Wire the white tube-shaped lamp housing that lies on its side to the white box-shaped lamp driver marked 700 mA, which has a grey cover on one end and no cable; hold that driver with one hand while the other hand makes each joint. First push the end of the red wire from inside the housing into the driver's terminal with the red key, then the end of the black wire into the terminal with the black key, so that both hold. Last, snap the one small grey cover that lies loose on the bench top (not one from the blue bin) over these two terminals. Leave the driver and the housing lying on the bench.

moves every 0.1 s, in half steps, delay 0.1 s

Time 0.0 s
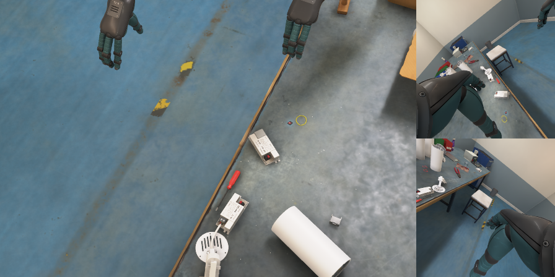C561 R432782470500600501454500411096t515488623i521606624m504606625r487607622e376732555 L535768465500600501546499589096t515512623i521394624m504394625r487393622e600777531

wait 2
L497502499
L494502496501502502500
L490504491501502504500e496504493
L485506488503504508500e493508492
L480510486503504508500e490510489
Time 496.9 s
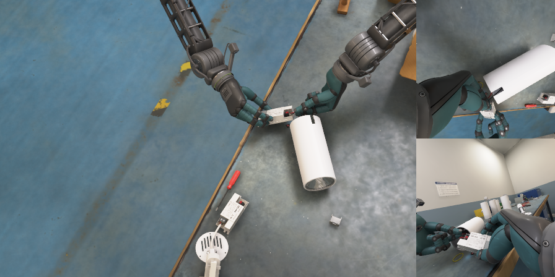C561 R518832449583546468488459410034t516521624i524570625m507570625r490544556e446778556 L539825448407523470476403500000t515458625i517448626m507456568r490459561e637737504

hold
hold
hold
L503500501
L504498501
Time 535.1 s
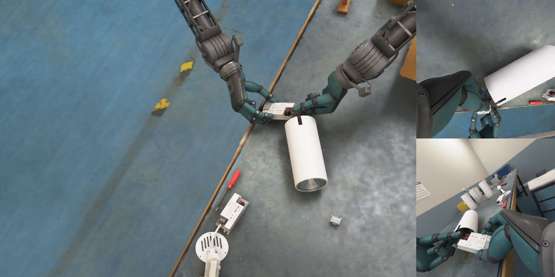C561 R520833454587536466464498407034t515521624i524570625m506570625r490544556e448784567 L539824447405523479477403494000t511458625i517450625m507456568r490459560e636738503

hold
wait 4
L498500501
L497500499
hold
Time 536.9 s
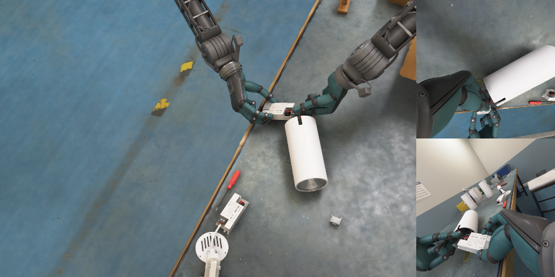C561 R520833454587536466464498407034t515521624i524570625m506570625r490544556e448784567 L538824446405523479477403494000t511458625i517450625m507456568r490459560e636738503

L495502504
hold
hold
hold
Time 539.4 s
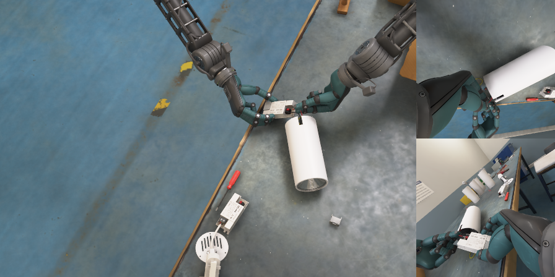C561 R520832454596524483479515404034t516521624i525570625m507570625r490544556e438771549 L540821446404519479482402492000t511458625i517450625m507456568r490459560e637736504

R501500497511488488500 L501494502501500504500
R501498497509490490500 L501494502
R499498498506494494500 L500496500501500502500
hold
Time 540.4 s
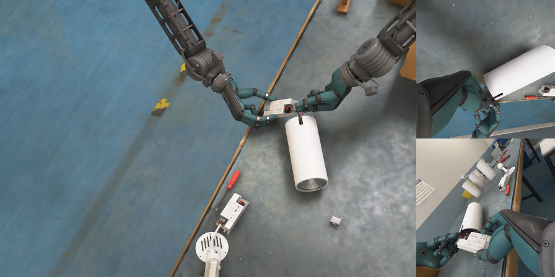C561 R520831454598518491487523404034t516521624i525570625m507570625r490544556e439766543 L540819447404518480484402492000t511458625i517450625m507456568r490459560e638735504

L502504499
L502504499
hold
hold
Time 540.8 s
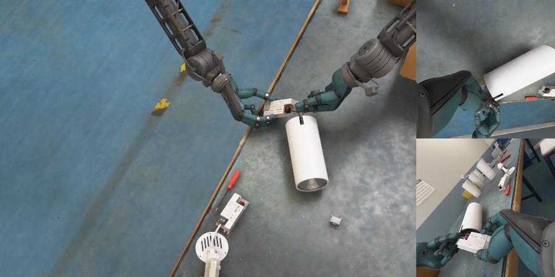C561 R520831454598518491487523404034t516521624i525570625m507570625r490544556e439766543 L540820447404518480484402492000t511458625i517450625m507456568r490459560e638736504

L498502501
L494504502
R500500500 L494504502
L494504502
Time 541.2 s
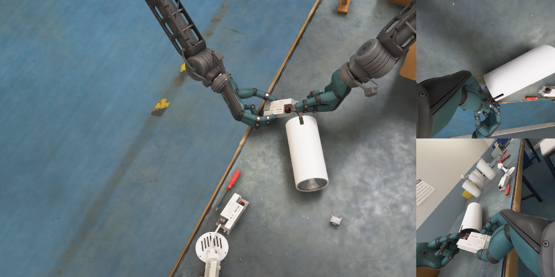C561 R520831454598518491487523404034t516521624i525570625m507570625r490544556e439766543 L539821447404518480484402492000t511458625i517450625m507456568r490459560e637736504

L494506502
L492506503
hold
hold
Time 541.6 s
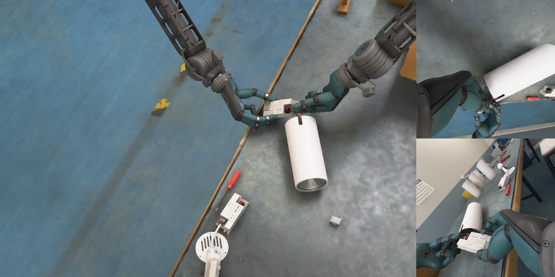C561 R520831454598518491487523404034t516521624i525570625m507570625r490544556e439766543 L539821447404518479484402492000t511458625i517450625m507456568r490459560e637737504

Rt505539485i497479493m499482493
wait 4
L494502502
L492502503
L491504505
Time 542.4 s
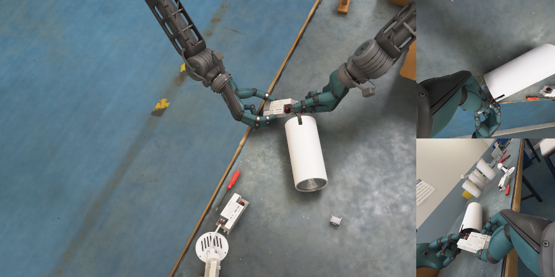C561 R520831454598518491487523404034t516521624i525570625m507570625r490544556e439766543 L538821447404518479484402492000t511458625i517450625m507456568r490459560e637737504

hold
L495502504i500505498
hold
hold
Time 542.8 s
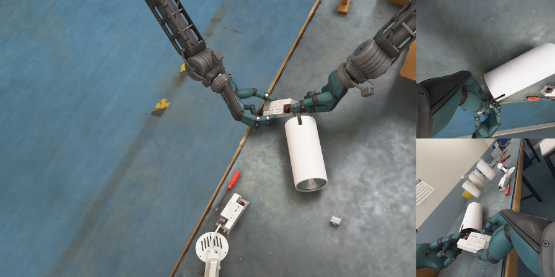C561 R520831454598518491487523404034t516521624i525570625m507570625r490544556e439766543 L538822447404518479484402492000t511459625i517451625m507456568r490459560e637738504

hold
L501502504
L507500502
R500494500501496508500 L509500503
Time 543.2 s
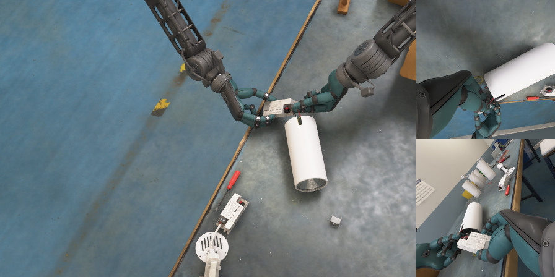C561 R520831454598518491487523404034t516521624i525570625m507570625r490544556e439766543 L538822447404518479484402492000t511459625i517452625m507456568r490459560e637737504

R495486497502494518500 L507500502
R490480495504494524500 L504500501
R491482497504496524500 L504500499
R495482497504496524500
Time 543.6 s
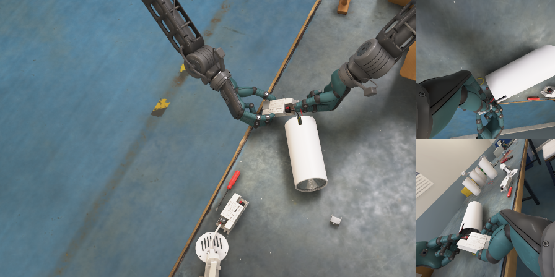C561 R519830453596528494487523404034t516521624i525570625m507570625r490544556e434762541 L540822448404518480484402492000t511459625i517452625m507456568r490459560e637737504

R499482496504494524500
R496480495504494524500
R496482495503494522500
R497490499503496514500
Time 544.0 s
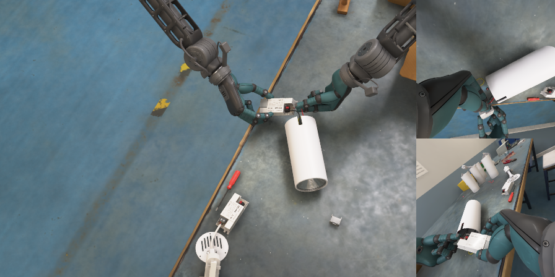C561 R518827453590543498487523404034t516521624i525570625m507570625r490544556e430753536 L540822447404518480484402492000t511459625i517452625m507456568r490459560e638737504

R500496500
R501500502501500502500
hold
hold
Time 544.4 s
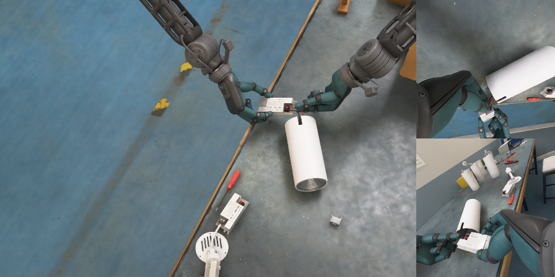C561 R518826453587549500487524404034t516521624i525570625m507570625r490544556e429749534 L540822447404518480484402492000t511459625i517452625m507456568r490459560e638737504

hold
L499496498
L499492498
L499490496
L497490497
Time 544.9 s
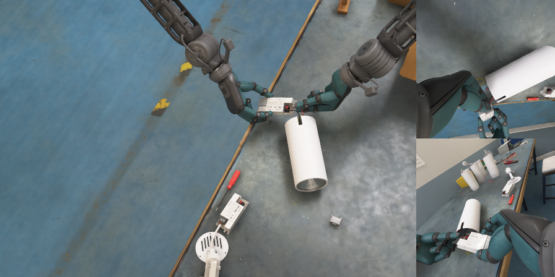C561 R518826453587549500486524404034t516521624i525570625m507570625r490544556e429749534 L540821447404518480484402492000t511459625i517452625m507456568r490459560e638736504

L495492497t505491498
L495494497
hold
L499498498
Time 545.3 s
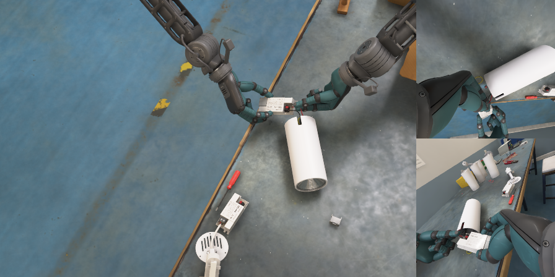C561 R518826453587549500486524404034t516521624i525570625m507570625r490544556e429749534 L539819447404518480484402491000t511459626i517451625m507456568r490459560e638736504

hold
Lt504489497i501506498
hold
hold
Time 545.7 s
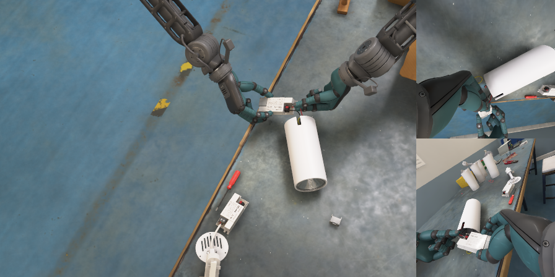C561 R518826453587549500486524404034t516521624i525570625m507570625r490544556e429749534 L539819447404518480484402491000t511459625i517451625m507456568r490459560e638736504

L500502500
L501502502
hold
hold
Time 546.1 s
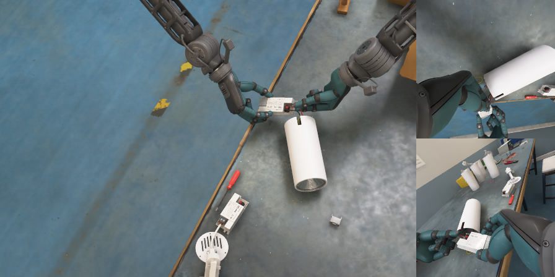C561 R518826453587549500486524404034t516521624i525570625m507570625r490544556e429749534 L539819447404518480484402492000t511459625i517451625m507456568r490459560e638736504

hold
L498502501
L496502501
L494502500
L494502500
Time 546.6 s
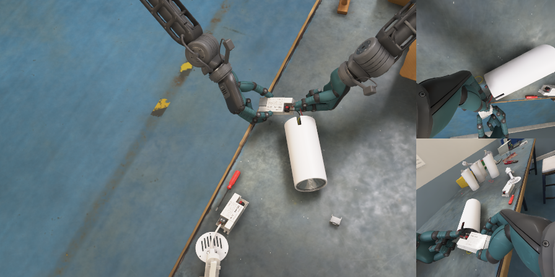C561 R518826453587549500486524404034t516521624i525570625m507570625r490544556e429749534 L539820447404518480484402492000t511459625i517451625m507456568r490459560e638736504

hold
L496502501
hold
Rt503539485
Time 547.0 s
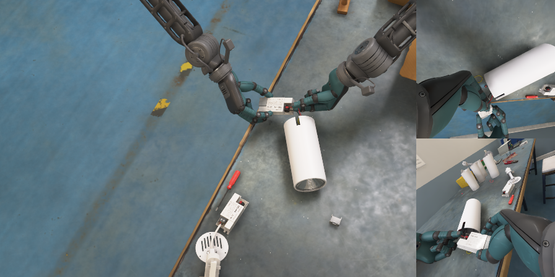C561 R518826453587549500486524404034t516521624i525570625m507570625r490544556e429749534 L538820447404518480484402491000t511459625i517451625m507456568r490459560e637737504

hold
hold
hold
L498500501
L496502501
